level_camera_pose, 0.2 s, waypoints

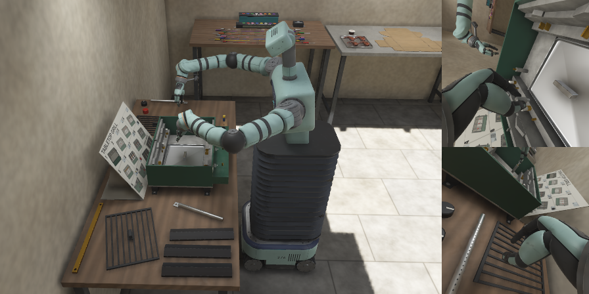R -221 1044 1830, 0 100 0, -36 0 -93, 12, tips 13 22 104, 13 57 106, 5 37 62. L -195 1012 1444, -42 91 1, -2 1 -100, 0, tips 13 -31 104, 13 -50 105, 5 -38 53. Base. Camera 1176, 1 59 81, 100 -1 0
R445761708500600500464500407012t500500500i500500500m500500500 L451753611458591501498501400000t500500500i500500500m500500500 B500500500

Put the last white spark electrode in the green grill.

R445761708499600500464500407014t500501500 L436759593458591500499500400000t501488496i502511496 B501500500
